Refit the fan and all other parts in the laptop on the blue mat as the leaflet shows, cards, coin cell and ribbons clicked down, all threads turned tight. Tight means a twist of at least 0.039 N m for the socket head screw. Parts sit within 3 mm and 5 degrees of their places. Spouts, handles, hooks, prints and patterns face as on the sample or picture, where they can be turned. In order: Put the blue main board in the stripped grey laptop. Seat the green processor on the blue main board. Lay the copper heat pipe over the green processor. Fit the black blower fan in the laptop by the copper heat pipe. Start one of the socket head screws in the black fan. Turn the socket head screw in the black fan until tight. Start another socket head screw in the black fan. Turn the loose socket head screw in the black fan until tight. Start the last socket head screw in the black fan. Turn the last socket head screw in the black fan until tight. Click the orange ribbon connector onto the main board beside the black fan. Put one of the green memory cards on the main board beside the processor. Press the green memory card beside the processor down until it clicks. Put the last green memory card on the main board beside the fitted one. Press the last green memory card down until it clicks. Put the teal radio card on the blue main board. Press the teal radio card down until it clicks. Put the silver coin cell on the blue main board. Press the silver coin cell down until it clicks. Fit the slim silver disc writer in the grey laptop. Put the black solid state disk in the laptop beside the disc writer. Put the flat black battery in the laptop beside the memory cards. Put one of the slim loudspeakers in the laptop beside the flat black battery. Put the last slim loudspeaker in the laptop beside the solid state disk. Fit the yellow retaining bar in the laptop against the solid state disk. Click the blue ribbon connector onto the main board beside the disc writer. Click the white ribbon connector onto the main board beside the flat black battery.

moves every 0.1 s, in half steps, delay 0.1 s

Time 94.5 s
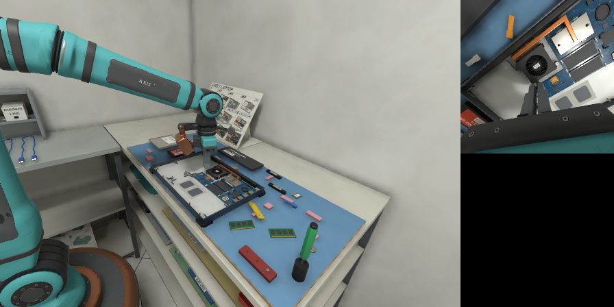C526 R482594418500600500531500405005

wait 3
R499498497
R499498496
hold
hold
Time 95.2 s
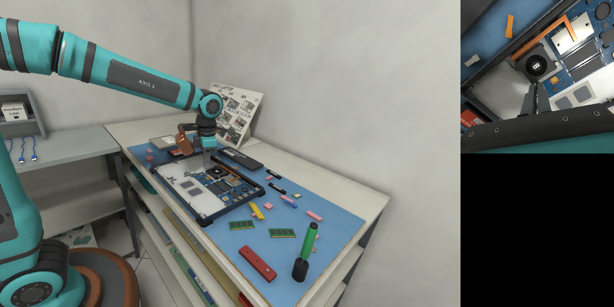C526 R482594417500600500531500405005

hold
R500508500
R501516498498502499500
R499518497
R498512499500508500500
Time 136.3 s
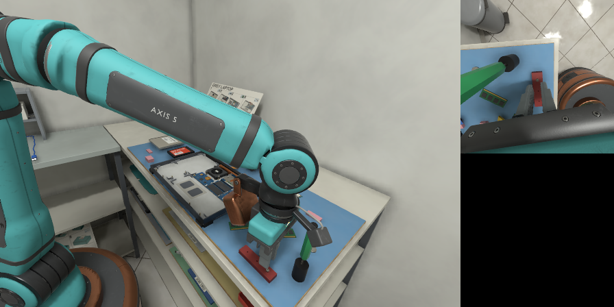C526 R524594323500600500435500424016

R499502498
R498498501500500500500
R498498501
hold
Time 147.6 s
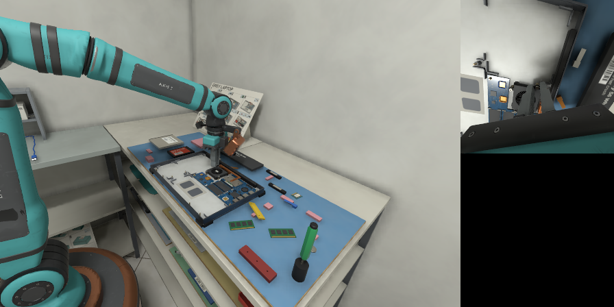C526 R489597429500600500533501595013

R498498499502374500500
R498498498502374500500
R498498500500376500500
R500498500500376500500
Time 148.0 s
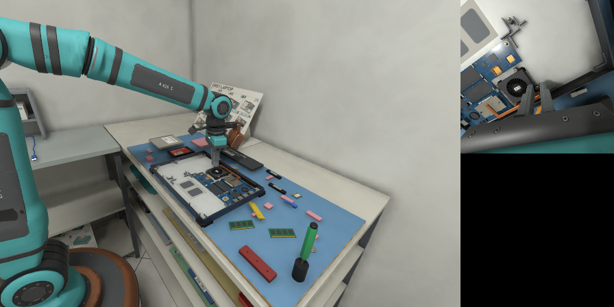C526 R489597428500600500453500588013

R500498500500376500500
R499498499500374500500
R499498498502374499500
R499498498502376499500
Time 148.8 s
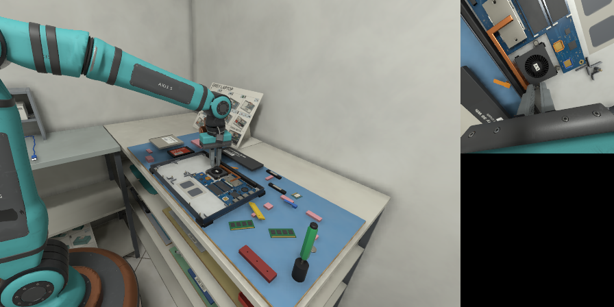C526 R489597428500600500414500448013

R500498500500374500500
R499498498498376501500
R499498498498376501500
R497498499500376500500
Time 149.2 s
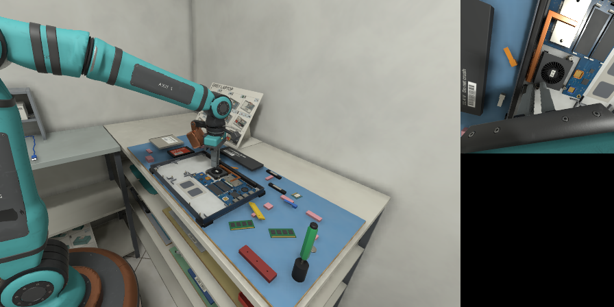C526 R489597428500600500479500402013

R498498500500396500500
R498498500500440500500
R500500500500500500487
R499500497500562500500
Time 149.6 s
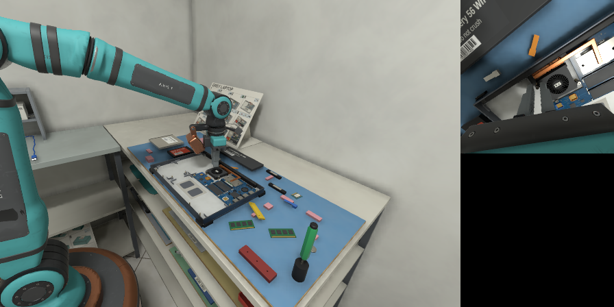C526 R489597429500600500534500406011

R498498499500604500500
R498498500500622500500
R498500500500624500500
R498500498500624500500
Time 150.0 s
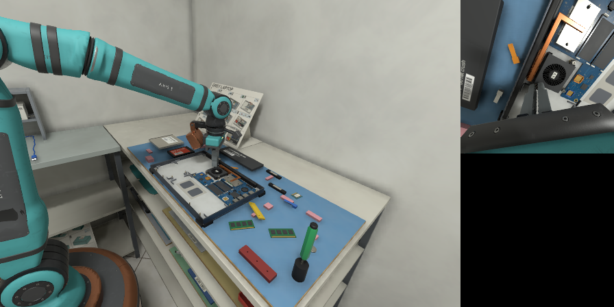C526 R489597429500600500462500408005

R499500498500624500500
R499500498500626500500
R499500499500626500500
R498500499501624498500
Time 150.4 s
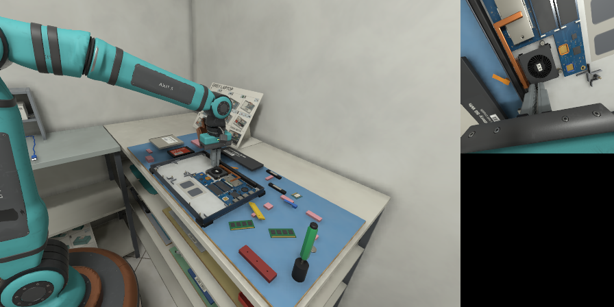C526 R489597428500600500411499455005

R498500499501624498500
R498500500500624498500
R498500500500626500500
R500500498500624500500
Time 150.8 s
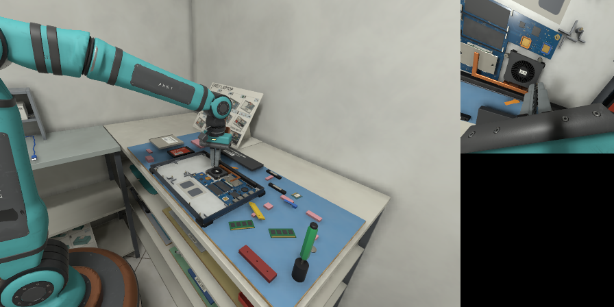C526 R489597428500600500406500534005

R499500498500624500500
R499500498500624500500
R498500499498626499500
R498500499498626499500
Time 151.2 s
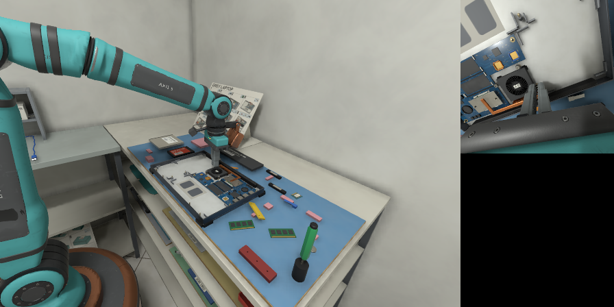C526 R489597429500600500460500592005

R498500499500624500500
R498500500500624500500
R500500498500624500500
R499500498500626500500
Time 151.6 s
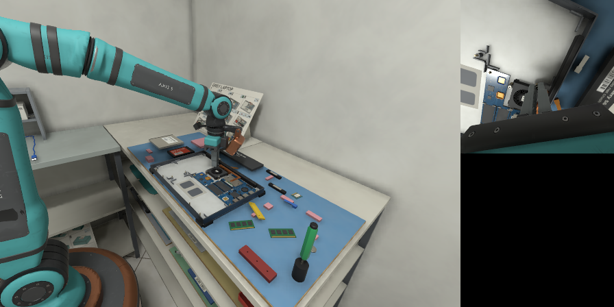C526 R489597429500600500539500592005

R499500498500624500500
R499500498499624498500
R498500499498624499500
R498500499500626500500
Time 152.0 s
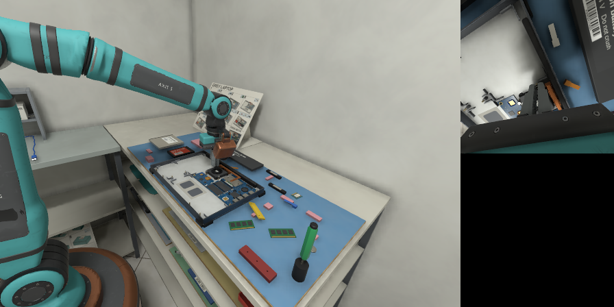C526 R489597429500600500594500535005

R498500499499626502500
R498500498500624502500
R498500498500622502500
R499500498500588500500
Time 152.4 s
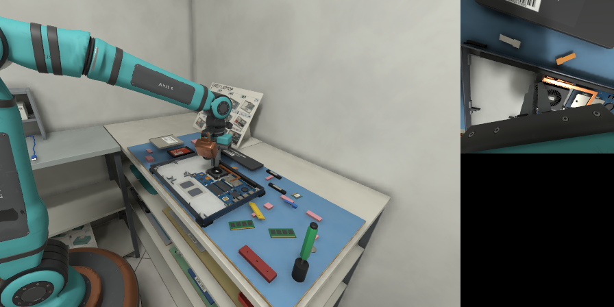C526 R489597429500600500590500456005

R499500498500544500500
R499500498500512500500
hold
hold
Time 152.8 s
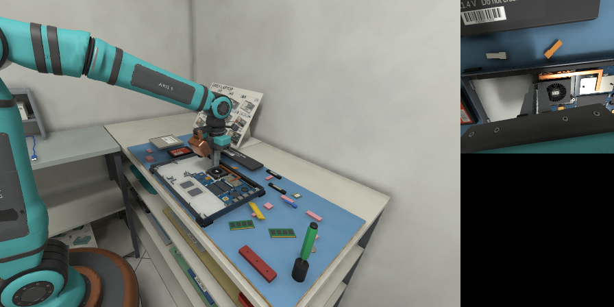C526 R489597429500600500573500432005

R499498499500454500510
R499496499500408500508
R499496498500378500500
R499496498500374500500
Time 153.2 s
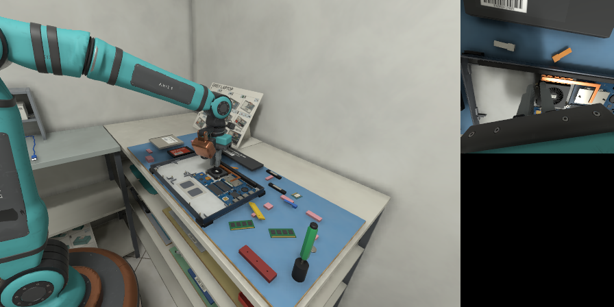C526 R489597428500600500592500462013

R498496499500374500500
R498498500500376500500
R498498500500376500500
R498498499500376500500
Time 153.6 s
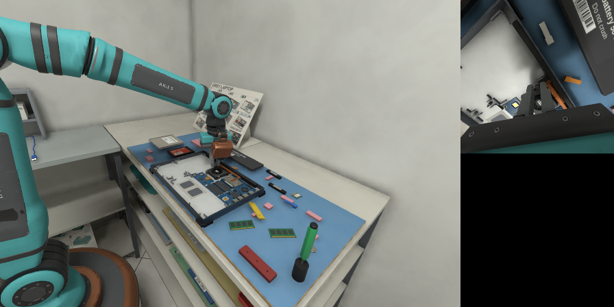C526 R489597429499600500587501550013

R498496499501374498500
R499498499501374499500
R499498498502374499500
R499498498500376500500
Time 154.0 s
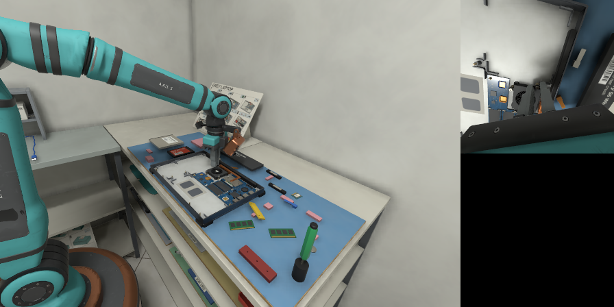C526 R489597429500600500522500597013

R500498498500376500500
R500498500500376500500
R498498500500374500500
R498496499500374500500
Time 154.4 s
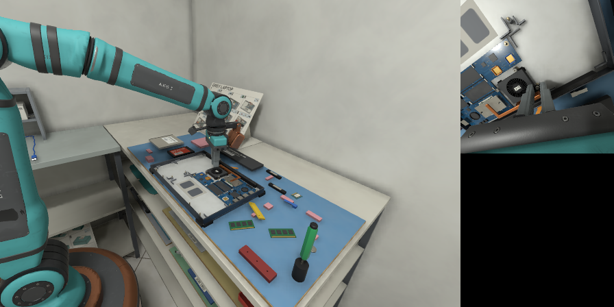C526 R489597429500600500445500583013

R498496499500374500500
R499498499501376501500
R499498498501376502500
R499498498500376500500
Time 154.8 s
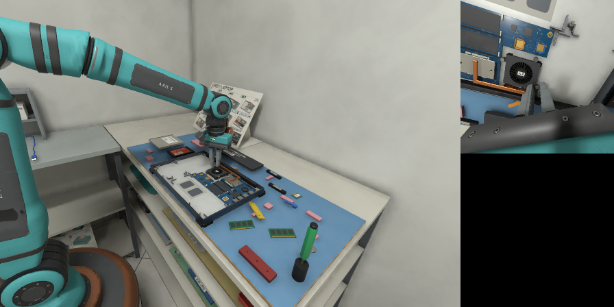C526 R489597429500600500401500517013

R500498498500374500500
R498498500500374500500
R498498500500376500500
R498498499500376500500
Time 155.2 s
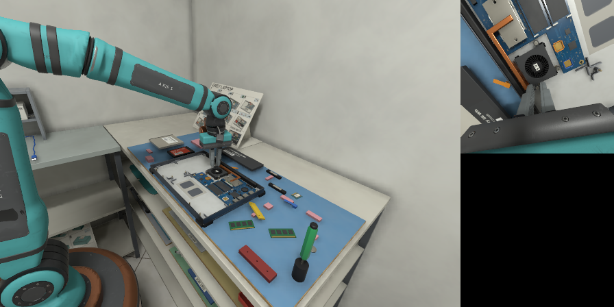C526 R489597429500600500415500448013

R498498499500376500500
R499498498500374500500
R499498498500374500500
R499498498500374500500
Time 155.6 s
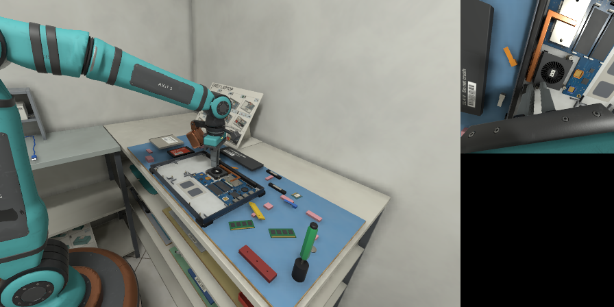C526 R489597429500600500479500402013

R500500500500396500500
R500500500500442500500
R498500499500502500487
R498498499500562500500
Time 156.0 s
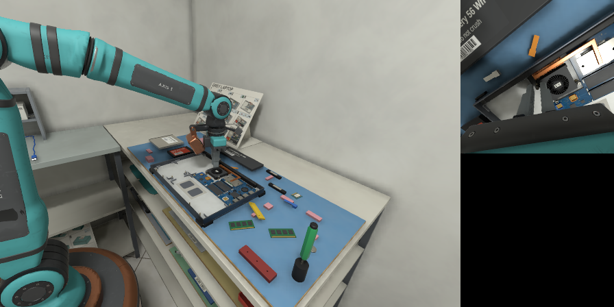C526 R490598429500600500534500406013

R498498499500602500500
R498498500500622500500
R498498500500624500500
R498498498500624500500
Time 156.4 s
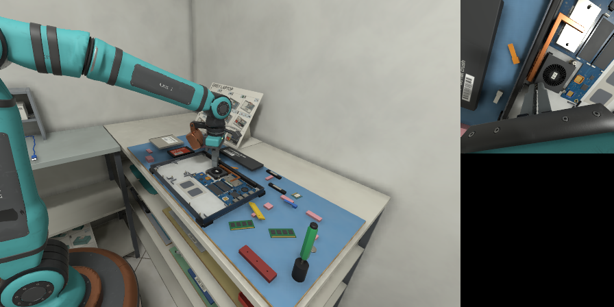C526 R489598428500600500471500404005

R497498499500624500500
R497498499503626501500
R499498499503626500500
R498498499500624500500
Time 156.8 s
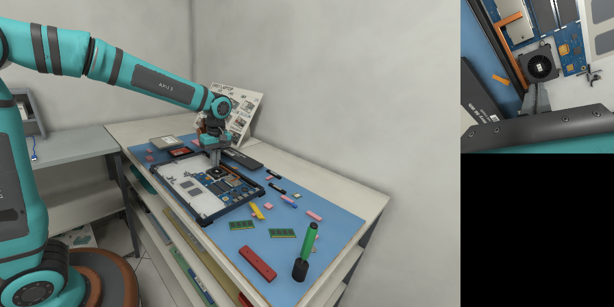C526 R489598428500600500411500455005

R498498499500624500500
R498498500500624500500
R498498500500626498500
R500498500500624500500
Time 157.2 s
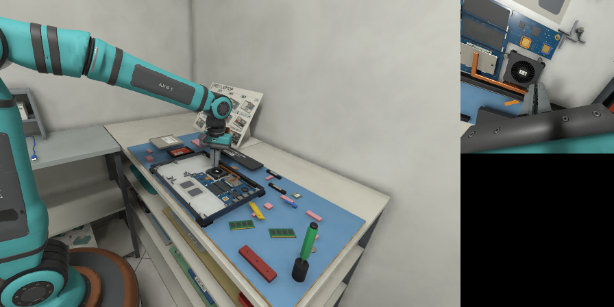C526 R489598428500600500406500534005

R500498500500624500500
R500498500500624500500
R500498500500626497500
R500498500499626497500
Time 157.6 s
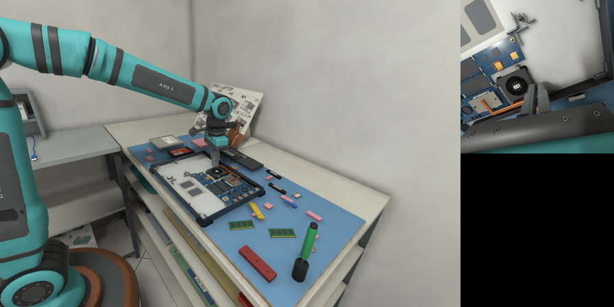C526 R489598428499600500460500592005

R500498500501624498500
R500498500500624500500
R500498498500624500500
R499498498500624500500
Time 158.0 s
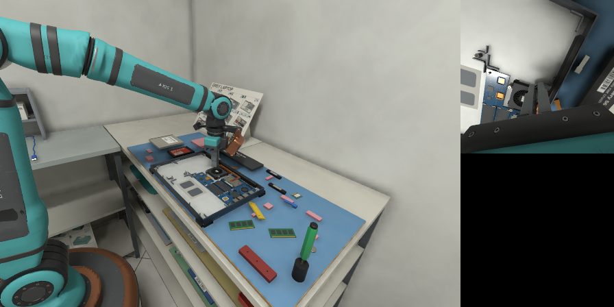C526 R489598429500600500548500588005

R499498498500624500500
R499498498500626500500
R498498499499626502500
R498498499497624501500
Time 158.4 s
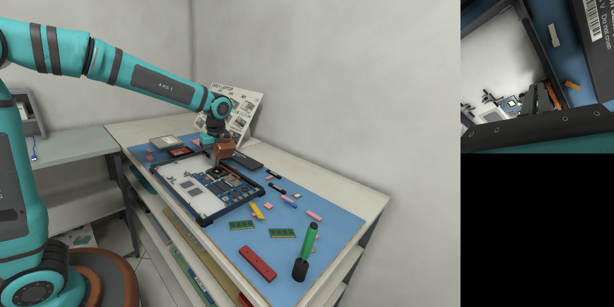C526 R489598429500600501594500535005

R499498498499624502500
R498498498500624500500
R498498498500622500500
R499498498500588500500
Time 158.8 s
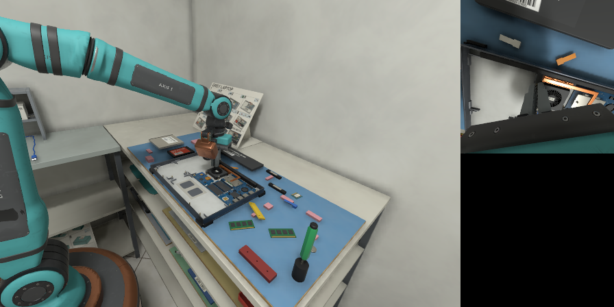C526 R489598429500600500590500456005

R499498498500544500500
hold
R499498499500502500500
hold
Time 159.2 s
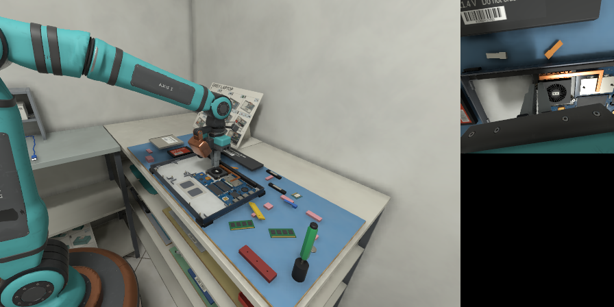C526 R489598429500600500573500432005

R499498499500498500510
R499496499500464500508
R499494499500420500500
R499494498500386500500
R497496499500376500500
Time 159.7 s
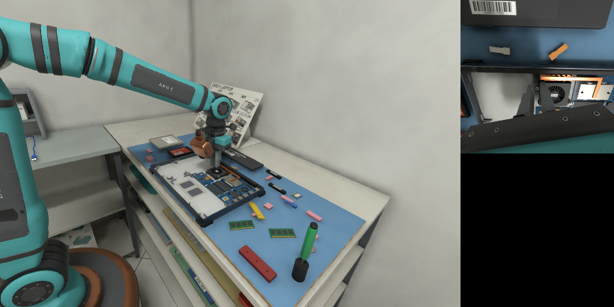C526 R489598429500600500586500450013

R497496499500374500500
R498496500500374500500
R500498500500376498500
R500498500501376498500
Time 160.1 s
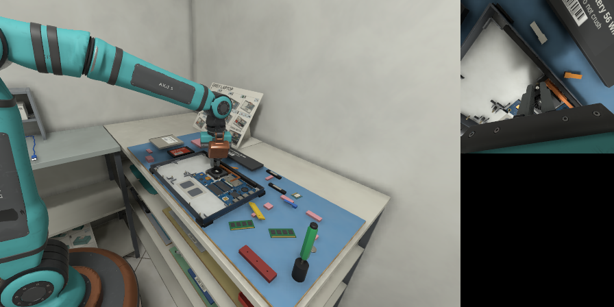C526 R489597429499600500596501528013

R499498497500376500500
R497498497500374500500
R499498498500374500500
R497498499502374499500
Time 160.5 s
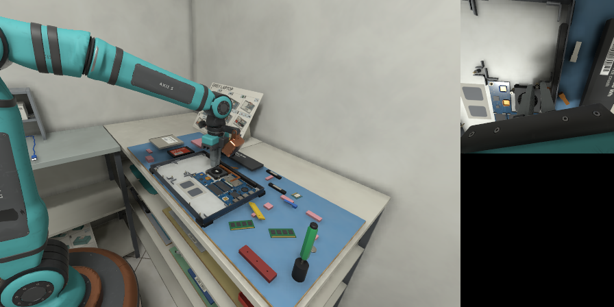C526 R489597428500600500546501589013

R499496498500376500500
R498498498500376500500
R500498500500376500500
R498498499502374501500
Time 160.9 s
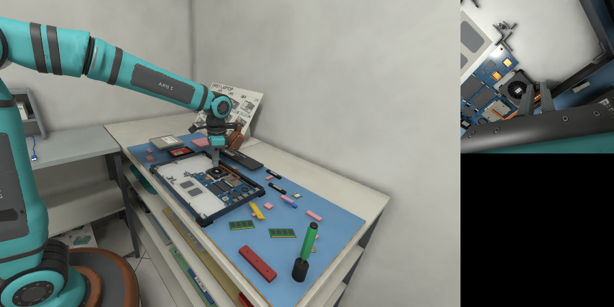C526 R489597428500600499457501590013

R498498499502374501500
R499498499500376500500
R499498498500376500500
R499498498500376500500
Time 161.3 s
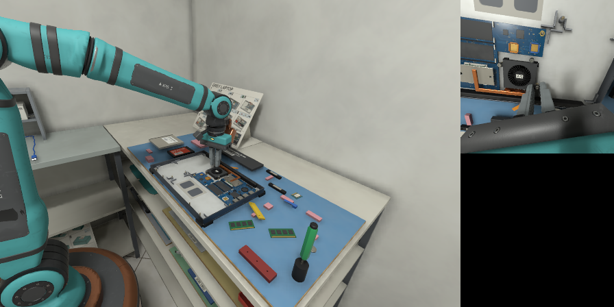C526 R489597429500600500408500540013

R500496498500374500500
R498496500500374500500
R498498500500374500500
R498498499502376501500
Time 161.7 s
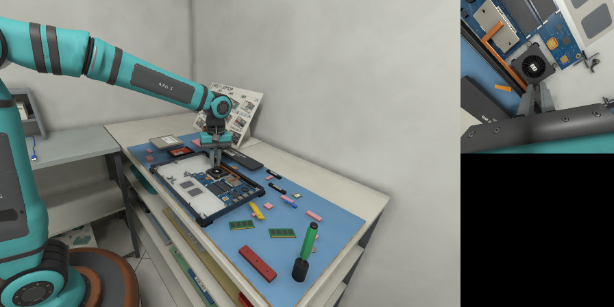C526 R489597428500600500408500461013

R498498499502376501500
R500498500500376500500
R500498500500374500500
R499500498500374500500
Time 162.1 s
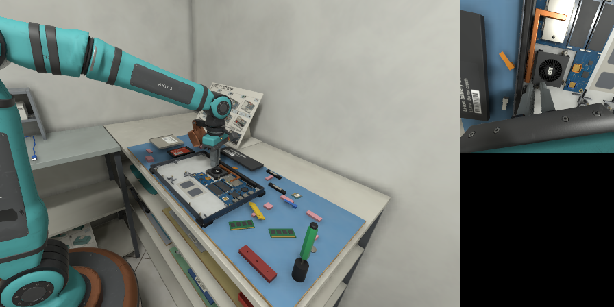C526 R489597429500600501465501406013

R498500498500388500500
R498500498498432500500
R498500500498488500487
R500500500500552500500
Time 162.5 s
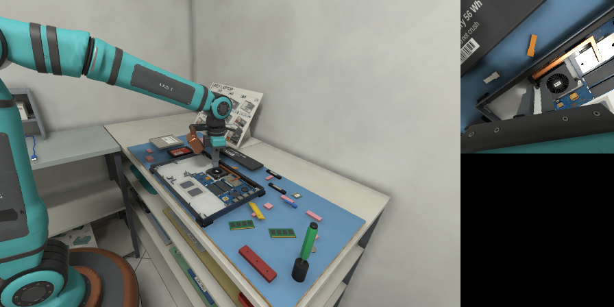C526 R489598428500600500533500406013

R498498499500596500500
R498498500500620500500
R498498500500624500500
R498498500500624500500
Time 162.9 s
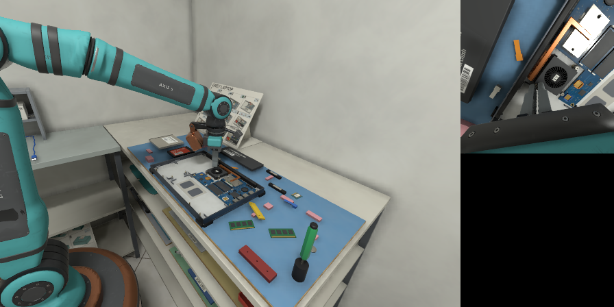C526 R489598429500600500485500401005

R499498498502624499500
R499498498502624499500
R499498499501626499500
R498498499500626500500
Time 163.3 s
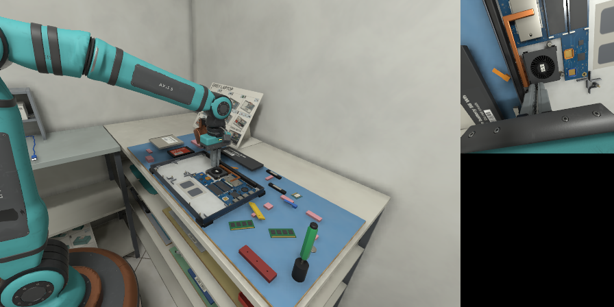C526 R489598429500600500418500442005

R498498499500624500500
R498498500500624500500
R498498500500624498500
R500498498500626498500
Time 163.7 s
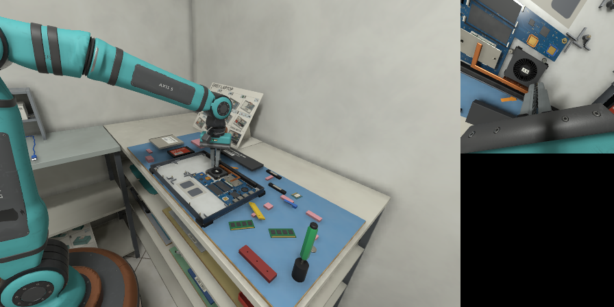C526 R489598429500600500402500520005

R499498498500624500500
R499498498500624500500
R499498499500624500500
R498498499498626499500
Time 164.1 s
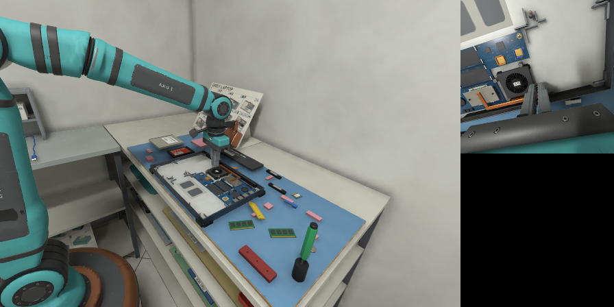C526 R489598429500600500447500585005

R498498499500626500500
R498498500500624500500
R498498500500624500500
R498498499500624500500
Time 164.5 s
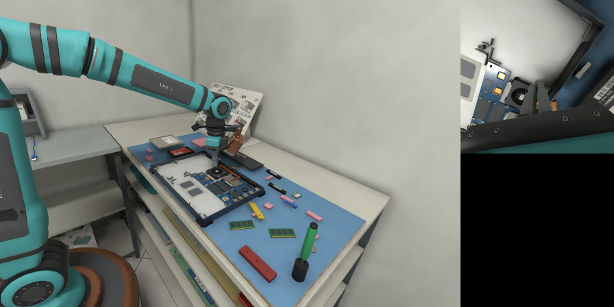C526 R489598429500600500526500597005

R499498498500624500500
R499498498500624500500
R498498499499624502500
R498498499499626502500
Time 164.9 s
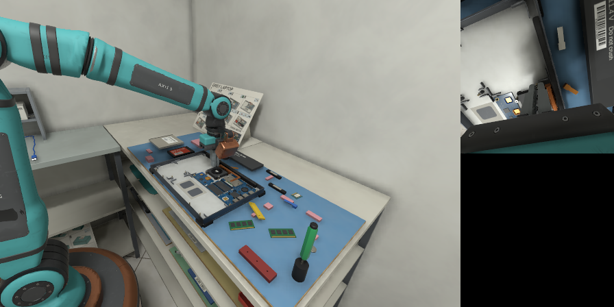C526 R489598429501600500588499548005

R498500499499626502500
R498500500500624500500
R498500500500624500500
R497500499500596500500
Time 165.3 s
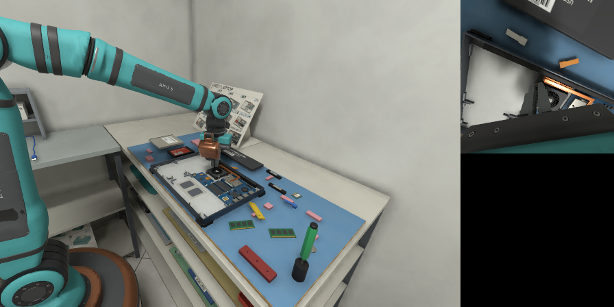C526 R489598429500600500592500460005

R499500498500554500500
hold
hold
hold
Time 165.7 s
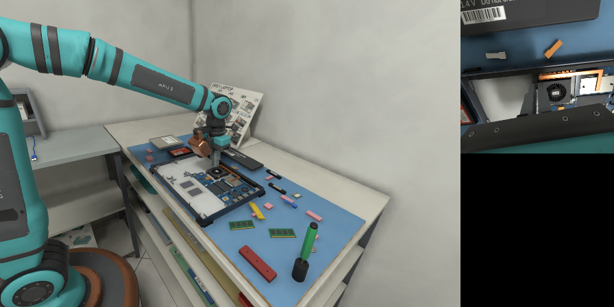C526 R489598428500600500573500431005

R499496499500454500510
R499494499500408500508
R499496498500378500500
R497496499500374500500
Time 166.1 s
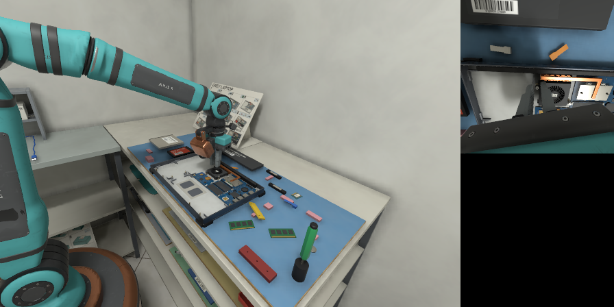C526 R489597428500600500592500462013

R498496501500374500500
R498496500500374500500
R500498498500374500500
R499498497500376500500
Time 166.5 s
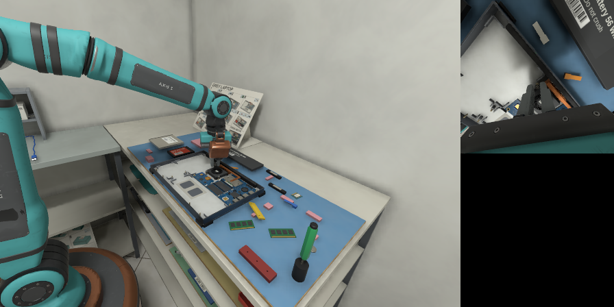C526 R489597429500600500595500532013

R498498499500376500500
R499498499500376500500
R499498498502374499500
R499498498502374499500
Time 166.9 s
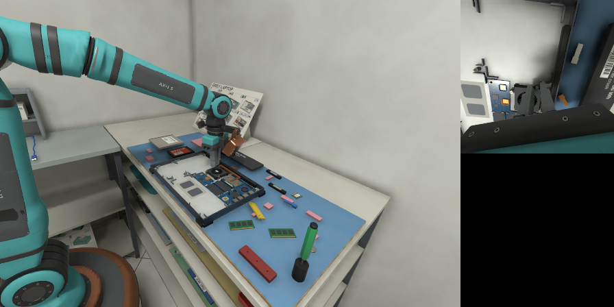C526 R489597429500600499542501591013

R498496499500374500500
R498498500500376500500
R498498500500376500500
R498498499500376500500
